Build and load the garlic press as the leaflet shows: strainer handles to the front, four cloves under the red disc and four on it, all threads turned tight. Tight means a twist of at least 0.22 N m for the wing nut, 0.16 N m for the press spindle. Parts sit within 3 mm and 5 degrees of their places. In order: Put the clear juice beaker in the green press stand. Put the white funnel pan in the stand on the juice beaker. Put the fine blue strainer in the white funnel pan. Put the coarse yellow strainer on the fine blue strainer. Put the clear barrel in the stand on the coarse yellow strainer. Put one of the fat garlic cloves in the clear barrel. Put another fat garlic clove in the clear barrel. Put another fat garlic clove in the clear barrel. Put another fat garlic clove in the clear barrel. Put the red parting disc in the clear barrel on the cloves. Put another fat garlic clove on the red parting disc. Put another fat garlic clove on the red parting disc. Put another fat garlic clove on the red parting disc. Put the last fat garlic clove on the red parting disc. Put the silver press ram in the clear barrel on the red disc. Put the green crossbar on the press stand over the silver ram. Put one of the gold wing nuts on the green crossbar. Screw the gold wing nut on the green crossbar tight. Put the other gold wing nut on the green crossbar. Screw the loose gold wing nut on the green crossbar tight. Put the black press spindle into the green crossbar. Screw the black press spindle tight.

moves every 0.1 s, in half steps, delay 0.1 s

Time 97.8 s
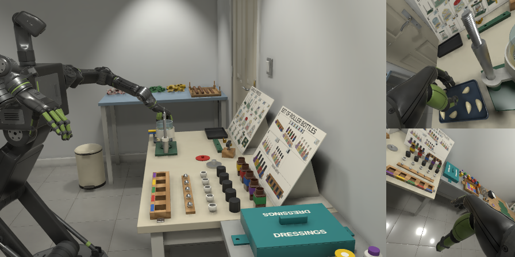C516 R399572493500600500598500482096t515488623i521606624m504606625r487607622l472604602e309556481 L463631713500600500407500463025t515473624i524433626m506433626r490460566l479461560e374562740

hold
L502512488500484500500e517508493
L505526479500470500500
L508534473502466500500
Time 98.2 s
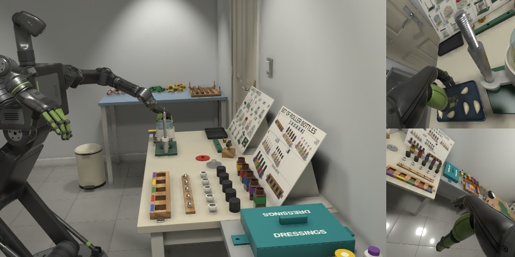C516 R399572493500600500598500482096t515488623i521606624m504606625r487607622l472604602e309556481 L463633711500600499410500456025t515473624i524433626m506433626r490460566l479461560e376562740

L504538476502470500500
L502534484500480500500
L499528494
L498516500500498500500
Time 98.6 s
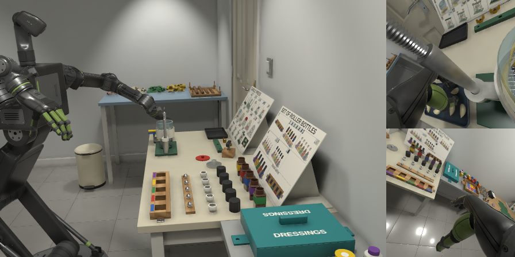C516 R399572493500600500598500482096t515488623i521606624m504606625r487607622l472604602e309556481 L465641707500600500420500440025t515473624i524433626m506433626r490460566l479461560e382570735

L498506500
L498504500
L498506500
L500506500
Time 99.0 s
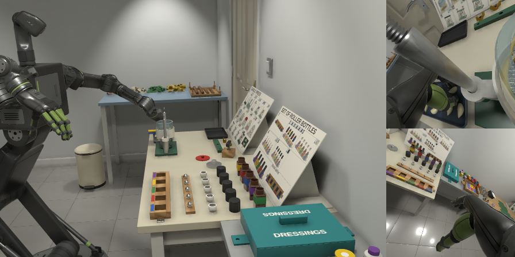C516 R399572493500600500598500482096t515488623i521606624m504606625r487607622l472604602e309556481 L464643707500600500420500439025t515473624i524433626m506433626r490460566l479461560e383571734

L500506500t500495500i500506500m500506500
hold
L498502502i500506500m500506500
Lt500496500i500507499m500506499
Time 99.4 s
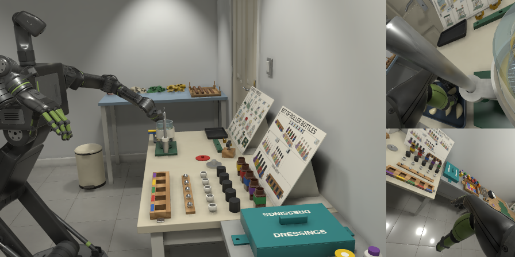C516 R399572493500600500598500482096t515488623i521606624m504606625r487607622l472604602e309556481 L465644707500600500420500440016t515469624i524438626m506438626r490460566l479461560e383572734

Lt500496500i500507499m500506499
Li500506500m500505500
Lt500498499i499501499m500500499
Lt501493498i499502499m500502499r500499499l500499499
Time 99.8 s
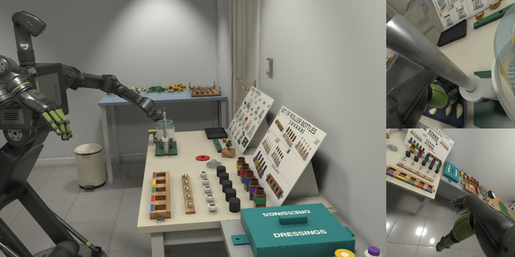C516 R399572493500600500598500482096t515488623i521606624m504606625r487607622l472604602e309556481 L465644707500600500420500440010t515468625i524443626m506443626r490460566l479461560e383572734

Lt501488496i499504498m500504498r500500497l500500497
Li499505498m499505498l501500497
Lt501488497i499506498m499506498r500500497l501500497
L500496500t501489497r500500497l501499497
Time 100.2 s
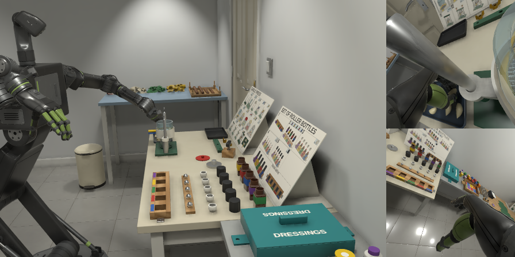C516 R399572493500600500598500482096t515488623i521606624m504606625r487607622l472604602e309556481 L465644707500600500420500440009t515466624i524442625m506442625r490460563l479461557e383572734

L500470500r500500497
L500436500r500500497l500500498
L500404500r500500497l500500498
L500388500
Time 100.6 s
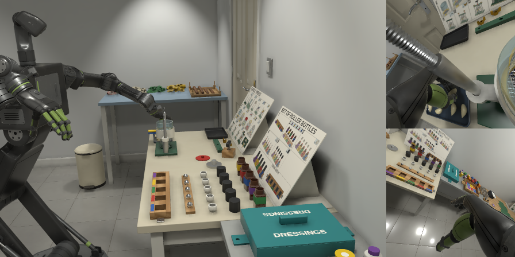C516 R399572493500600500598500482096t515488623i521606624m504606625r487607622l472604602e309556481 L465635707500600500420500440009t515466624i524442625m506443626r491460560l479460554e382569735

L500380500
L502380498m500505497r499499498l500499499
L502382498
L501382494
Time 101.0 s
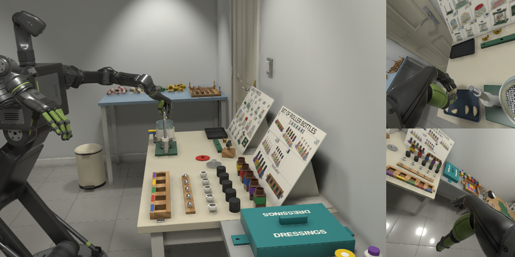C516 R399572493500600500598500482096t515488623i521606624m504606625r487607622l472604602e309556481 L465610707500600500420500440009t515466624i524442625m506443625r490460557l479460552e381563737

L499388478500506500500r500498499l500499499
L497398453500516500500e528484488
L495426416500530500500
L491456385498540502500
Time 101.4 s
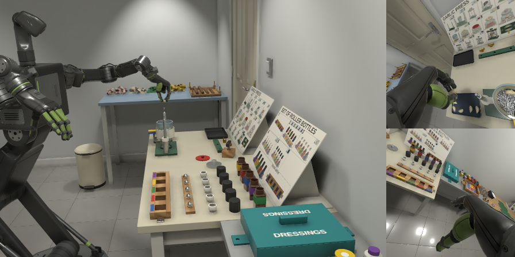C516 R399572493500600500598500482096t515488623i521606624m504606625r487607622l472604602e309556481 L464587700501600500416501446009t515466624i524442625m506443625r490458556l478458551e384559736

L489494373498544502500
L490524379500542500500
L492556408500534500500
L493574442498522500500
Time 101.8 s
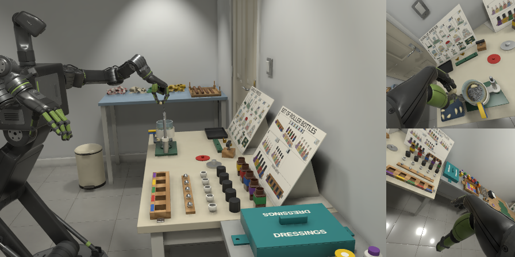C516 R399572492500600500598500482096t515488623i521606624m504606625r487607622l472604602e309556481 L462588674500600501403500475009t515466624i524442625m506443625r490458556l478458551e394562730

L494574475498510500500
L495560491
L498532500
L498510502
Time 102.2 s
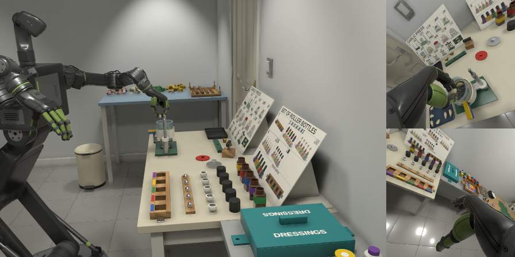C516 R399572493500600500598500482096t515488623i521606624m504606625r487607622l472604602e309556481 L462602668500600500402500482009t515466624i524442625m506443625r490458556l478458551e395567728

L497500504500500500500
L498498502
L498498502500502500500
L498504502500512500500
L498512502500520500500
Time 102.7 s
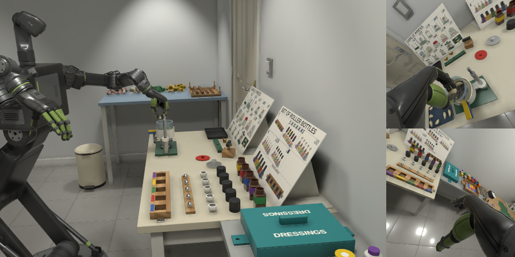C516 R399572493500600500598500482096t515488623i521606624m504606625r487607622l472604602e309556481 L462602668500600500401500483009t515466624i524442625m506443625r490458556l478458551e394568728

L498516502498518500500
L497516504498512500500t501492498i499504499m500504499
L498512502500506500500t500497499i500502499m500501499
Lt500501500i500499500m500499500
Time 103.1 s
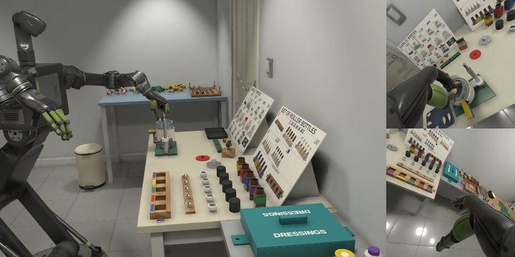C516 R399572493500600500598500482096t515488623i521606624m504606625r487607622l472604602e309556481 L461606669500600500400500495009t515466624i524442625m506443625r490458556l478458551e392568730

L500500500t500503500i500497500m500497500
Lt500504500i500495500m500496500
hold
Lt500502500i500497500m500496500r500500503l500502502
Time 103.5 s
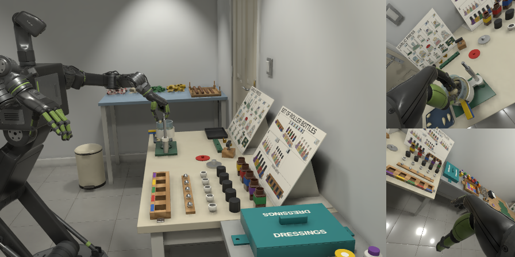C516 R399572493500600500598500482096t515488623i521606624m504606625r487607622l472604602e309556481 L462607669500600500400500496015t515469624i524439625m506440625r490458556l478458551e392568730

Lr500501504l501503503
Lr500503505l501502505
L498498502r500501505
Lr500500504l500500503
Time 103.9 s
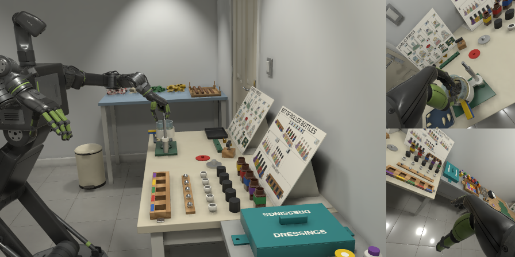C516 R399572493500600500598500482096t515488623i521606624m504606625r487607622l472604602e309556481 L462607669500600500400500496020t515471624i524436625m506436625r490459560l479461554e392568730

Lr500499503
L498500502r500500502l500500502
Lr500500502
L498498502l500500502
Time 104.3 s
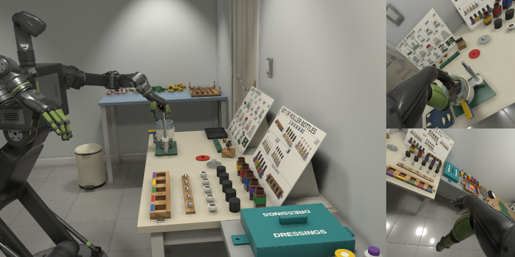C516 R399572493500600500598500482096t515488623i521606624m504606625r487607622l472604602e309556481 L462607669500600500400500496020t515471624i524436625m506436625r490459564l479461558e391568730

L498480502
L498450500
L499422508e506470503
L495402519
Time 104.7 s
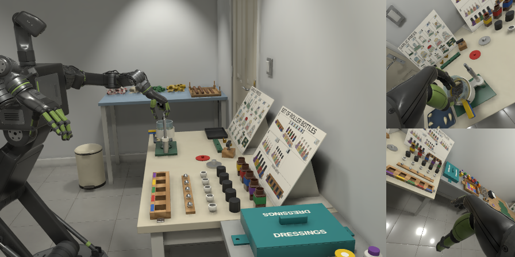C516 R399572493500600500598500482096t515488623i521606624m504606625r487607622l472604602e309556481 L461602669500600500400500496020t515471624i524436625m506436625r490459566l478461559e392567730

L488410551500496500500t500502500i500497500m500497500
L478442590500494500500
L472482617498492500500m500498500
L468518627498492500500
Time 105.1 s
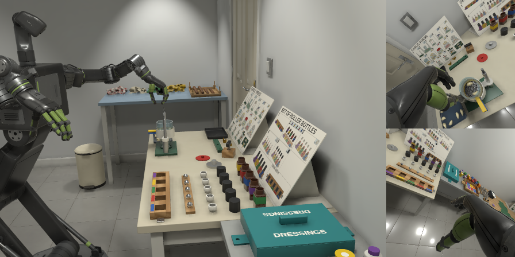C516 R399572492500600501598500482096t515488623i521606624m504606625r487607622l472604602e309556481 L459585679500600500400500494024t515472624i524434625m506434625r490459566l478461559e386559735

L468538627500492500500
L469546625500492498500
L470556617500492498500
L474568603502492500500
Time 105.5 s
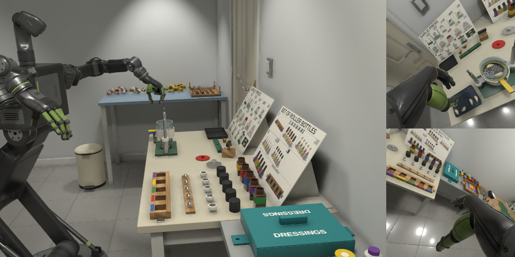C516 R399572493500600500598500482096t515488623i521606624m504606625r487607622l472604602e309556481 L453593706500600499401500488025t514473624i524433625m506433625r490459566l478461559e362549744

L479580582502494500500
L485586556
L491590535500498498500
L495596517500498500500
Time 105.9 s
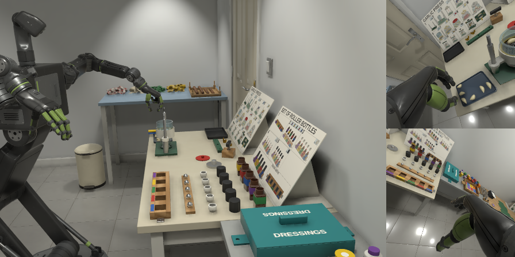C516 R399572493500600500598500482096t515488623i521606624m504606625r487607622l472604602e309556481 L448610724500600500401500484025t514473624i524433625m506433625r490459566l478461559e353542744

L497588508
L498572502
L498546500
L498520498
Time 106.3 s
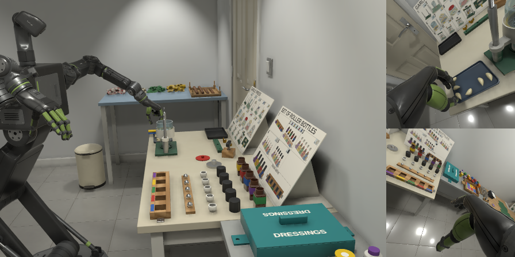C516 R399572493500600500598500482096t515488623i521606624m504606625r487607622l472604602e309556481 L448629727500600499401500483025t514473624i524433625m506433625r490459566l478461559e358546744

hold
hold
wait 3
L502498500
hold
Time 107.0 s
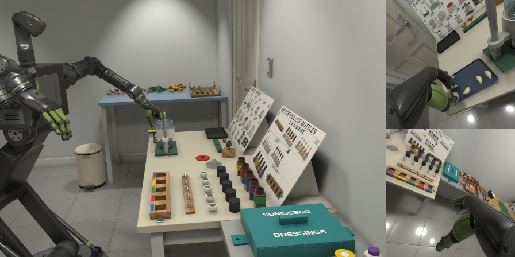C516 R399572493500600500598500482096t515488623i521606624m504606625r487607622l472604602e309556481 L448631727500600499401500483025t514473624i524433625m506433625r490459566l478461559e359547744

hold
hold
L501506492500482500500
L504514486500464500500
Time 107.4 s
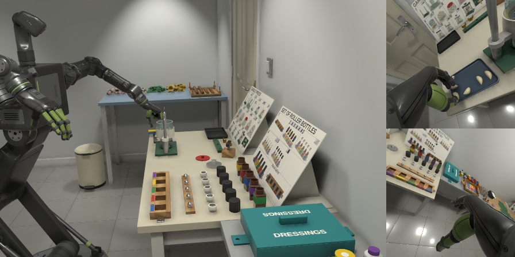C516 R399572493500600500598500482096t515488623i521606624m504606625r487607622l472604602e309556481 L448631727500600500402500481025t514473624i524433625m506433625r490459566l478461559e359547744

L506520485502450500500
L507524483502442500500
L509526483502442500500
L506526485500450500500
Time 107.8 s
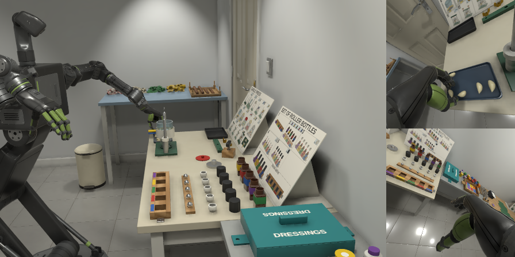C516 R399572493500600500598500482096t515488623i521606624m504606625r487607622l472604602e309556481 L449636723500600500416500446025t514473624i524433625m506433625r490459566l478461559e365553743

L503528490500468500500
L500528498502486500500
L505520507
L510508512
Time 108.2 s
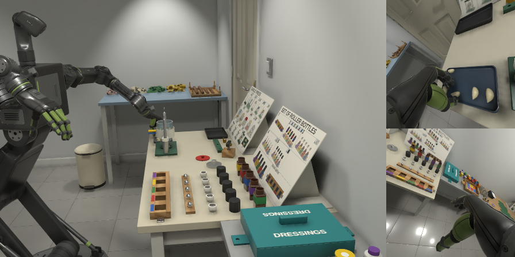C516 R399572493500600500598500482096t515488623i521606624m504606625r487607622l472604602e309556481 L451642722500600500429500430025t514473624i524433625m506433625r490459566l478461559e372560741

L507502509500500500500
L502504500
L498506498
L498508500t501495500i500505500m500505500
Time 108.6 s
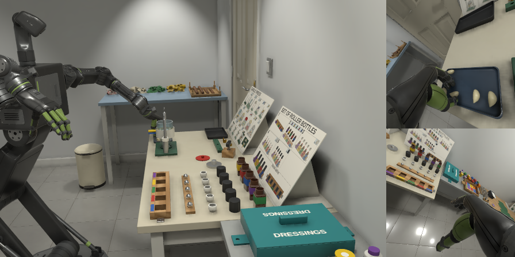C516 R399572493500600500598500482096t515488623i521606624m504606625r487607622l472604602e309556481 L452643723500600500429500430025t514473624i524433625m506433625r490459566l478461559e373561741

hold
L498504500t500495500i500505500m500505500
Lt500496500i500506500m500505500
Lt500496500i500505500m500505500
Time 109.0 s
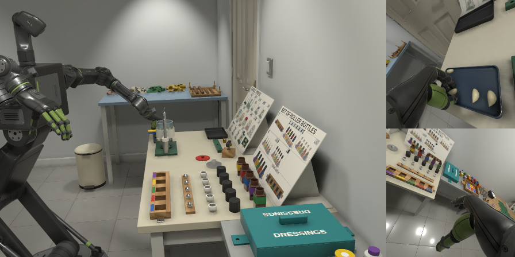C516 R399572493500600500598500482096t515488623i521606624m504606625r487607622l472604602e309556481 L452644723501600500429501430015t515468624i524438626m506439625r490459566l478461559e373562740

Lt500495500i500506500m500505500
Lt500499499i499502499m500501499
Lt500494498i499503499m500502499r500500499l501500499
Lt501489497i499504498m499504498r500500497l501500497
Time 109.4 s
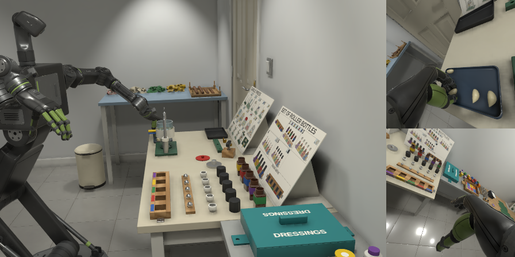C516 R399572493500600500598500482096t515488623i521606624m504606625r487607622l472604602e309556481 L452644723501600500429501430011t515468625i524442626m507441625r490459566l478461559e373562740

Lt501487496i499505498m499505498
Lr500500497l501500497
Li499506498m500506497r500500497l501499497
Li499507498
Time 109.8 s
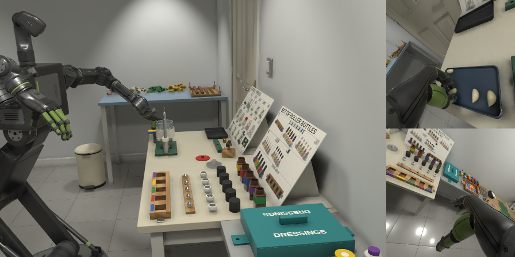C516 R399572493500600500598500482096t515488623i521606624m504606625r487607622l472604602e309556481 L452644723501600500429501430009t515466624i524442625m506441625r490459562l479461556e374562740

L500496500r500500497l500500498
L500470500r500500497l500500498
L500438500
L500408500
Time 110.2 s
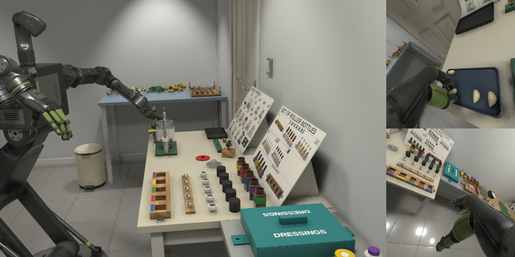C516 R399572493500600500598500482096t515488623i521606624m504606625r487607622l472604602e309556481 L452640723500600500429500430009t515466624i524442625m506442625r491460559l479460553e373561741

L502390498r499499498l500499499
L502382498
L503384494498504500500
L504386484498518500500r500499499l500499499
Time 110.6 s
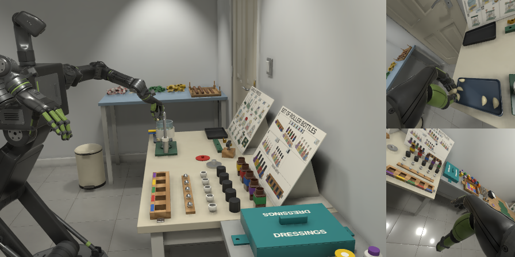C516 R399572493500600500598500482096t515488623i521606624m504606625r487607622l472604602e309556481 L452617723501600500429501430009t515466624i524442625m506442625r490459557l479459552e368554743

L510392471498532502500
L515408452500554502500
L520428432500572500500
L521450426498580498500
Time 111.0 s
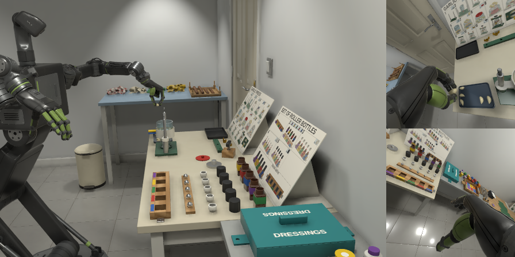C516 R399572493500600500598500482096t515488623i521606624m504606625r487607622l472604602e309556481 L454596715500600500410500455009t515466624i524442625m506442625r490458556l478459551e365551743

L523470427498582500500
L523478429498582500500
L523482429498582498500
L521482428498582498500e547512487
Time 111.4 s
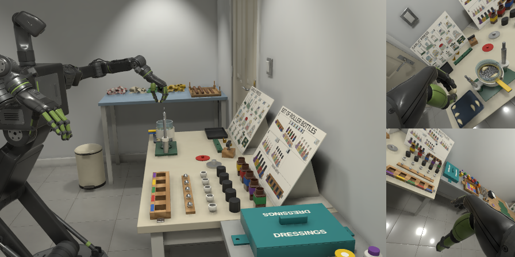C516 R399572493500600500598500482096t515488623i521606624m504606625r487607622l472604602e309556481 L459589699500600500401500515009t515466624i524442625m506442625r490458556l478459551e369552742

L521484426498580498500e560512479
L523490427500580498500e571516470
L521506428500580500500
L515536442500568500500
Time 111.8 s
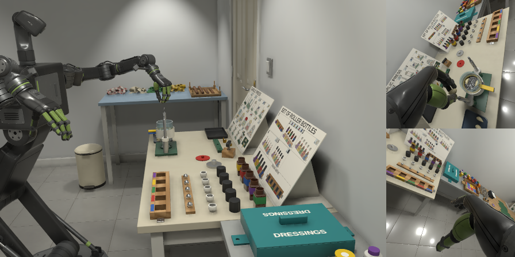C516 R399572493500600500598500482096t515488623i521606624m504606625r487607622l472604602e309556481 L464587683500600500428500569009t515466624i524442625m506442625r490458556l478459551e381556738

L511566457500550498500
L503572478500528498500
L499558494
L498532502
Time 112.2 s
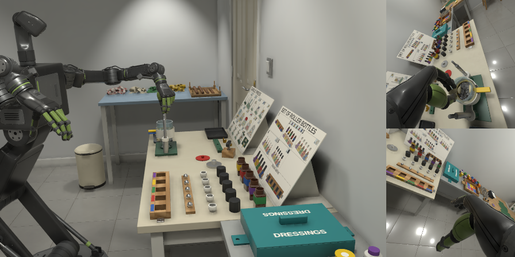C516 R399572493500600500598500482096t515488623i521606624m504606625r487607622l472604602e309556481 L466600675500600500454500589009t515466624i524442625m506442625r490458556l478459551e391562732

L498510502500500500500
hold
hold
hold
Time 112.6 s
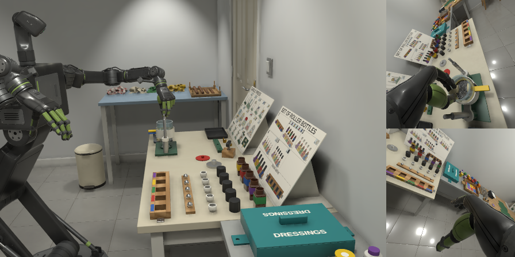C516 R399572493500600500598500482096t515488623i521606624m504606625r487607622l472604602e309556481 L466602675500600500454500589009t515466624i524442625m506442625r490458556l478459551e391563732

Lt502488497r500499499
L496496501
hold
L496498501
hold
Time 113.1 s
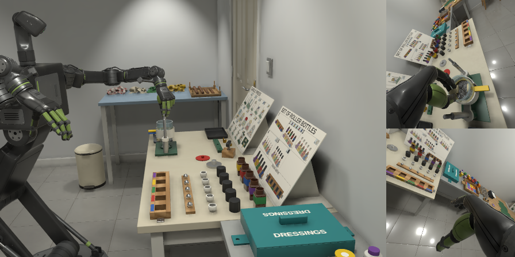C516 R399572493500600500598500482096t515488623i521606624m504606625r487607622l472604602e309556481 L466602675500600500454500589009t515466624i524442625m506442625r490457556l478458551e391563732

hold
hold
L498506502500514500500
L498512502498524500500
L498518500498522500500
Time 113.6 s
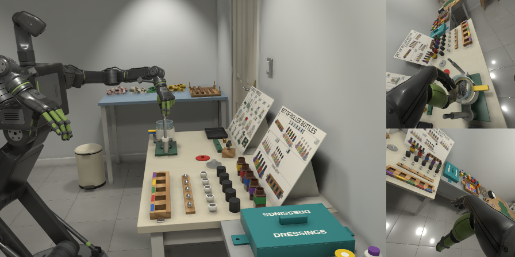C516 R399572493500600500598500482096t515488623i521606624m504606625r487607622l472604602e309556481 L465603675500600500457500590009t515466624i524442625m506442625r490457556l478458551e391563732

L498518500500516500500t502491497i499504498m500504498
L498512502t501497499i500501499m500502499
Lt500501500i500499500m500499500
Lt500503500i500497500m500497500
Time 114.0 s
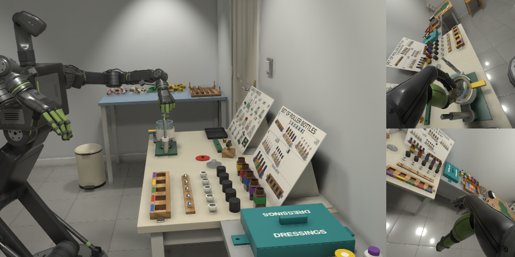C516 R399572493500600500598500482096t515488623i521606624m504606625r487607622l472604602e309556481 L465607675500600500469500595010t515466624i524442625m507441625r490457556l478458551e393565730

L498498500t500505500i500495500m500495500
L498498500500502500500
Lt500502500i500497500r500501502l500501502
Lr500502506l500502505
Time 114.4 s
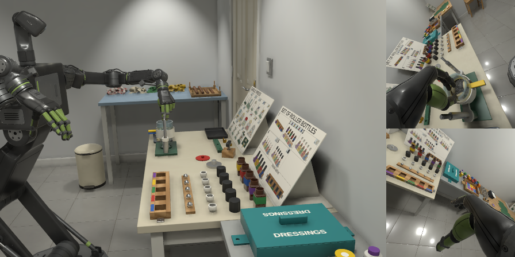C516 R399572493500600500598500482096t515488623i521606624m504606625r487607622l472604602e309556481 L465607675500600500469500595019t515471625i524437625m507437625r490457556l478458551e393565730

Li499499500r500501504l500501504
Lt500499500r500502504
Lr500501505l500500502
L498494502
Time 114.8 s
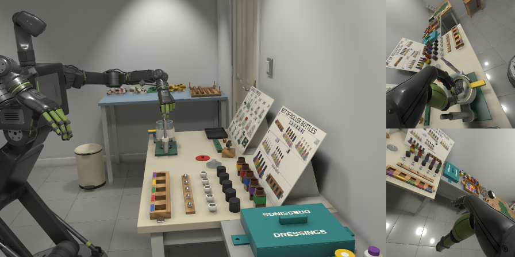C516 R399572493500600500598500482096t515488623i521606624m504606625r487607622l472604602e309556481 L465607675500600500470500595020t515471624i524436625m507436625r490459561l478460555e393565730

L498470500
L498440502r500500502l501500502
L498414516500502498500
L493404535500508500500t500503500i500498500m500497500e499470504
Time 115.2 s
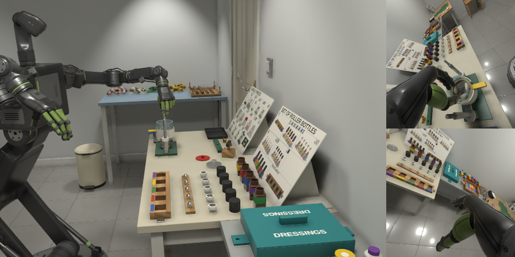C516 R399572493500600500598500482096t515488623i521606624m504606625r487607622l472604602e309556481 L465601675500600500470500595020t515471624i524436625m507436625r490460565l478460557e393564730

L485418569500516500500l500500501e497466508
L481444598500522500500t500502500i500498500
L476480614500524500500
L477514610500524500500l500501501
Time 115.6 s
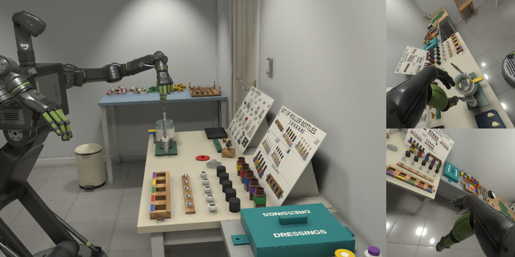C516 R399572492500600500598500482096t515488623i521606624m504606625r487607622l472604602e309556481 L463584689501600500480500598025t515473625i524434625m507433625r490460566l479460559e392558732

L481548584500520500500
L488574553502512500500
L492586525502506502500
L495590509
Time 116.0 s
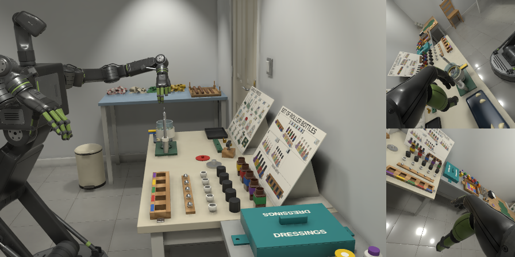C516 R399572493500600500598500482096t515488623i521606624m504606625r487607622l472604602e309556481 L459593707501600499494501600025t515473624i524433625m507433625r490460566l478461560e388559734

L498592502
L498594502502500498500
L498592502
L498588502e501518494
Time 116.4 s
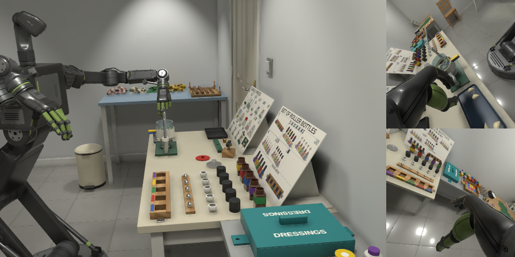C516 R399572493500600500598500482096t515488623i521606624m504606625r487607622l472604602e309556481 L459614708500600500495500600025t515473624i524433625m507433625r490460566l478461560e388565734

L498574500
L498556500
L496530499
hold
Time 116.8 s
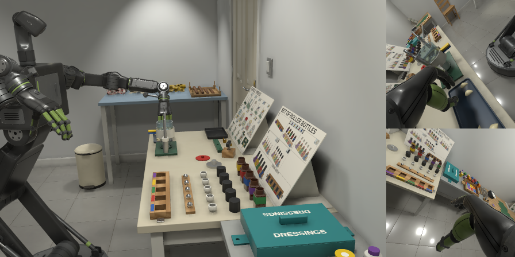C516 R399572493500600500598500482096t515488623i521606624m504606625r487607622l472604602e309556481 L459630708500600499495501600025t515473624i524433625m507433625r490460566l478461560e389569732

hold
hold
hold
L482512501502496500500
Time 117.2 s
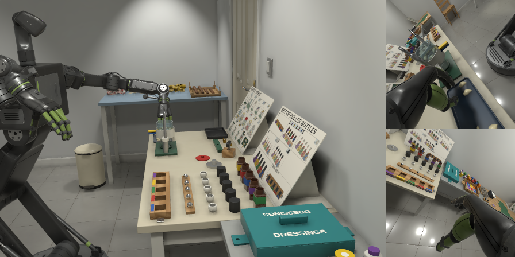C516 R399572493500600500598500482096t515488623i521606624m504606625r487607622l472604602e309556481 L459631708500600499495501600025t515473624i524433625m507433625r490460566l478461560e389569732

L464528500502492500500
L467538501
L482538501
L492538499
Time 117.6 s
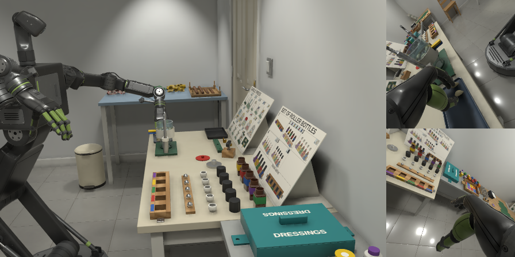C516 R399572493500600500598500482096t515488623i521606624m504606625r487607622l472604602e309556481 L454638708500600500491500600025t515473624i524433625m507433625r490460566l478461560e384569735

L498534500t500494500i500504500m500505500
L500520500500498500500
L498506500i500504500m500505500
Lt500495500i500505500m500505500
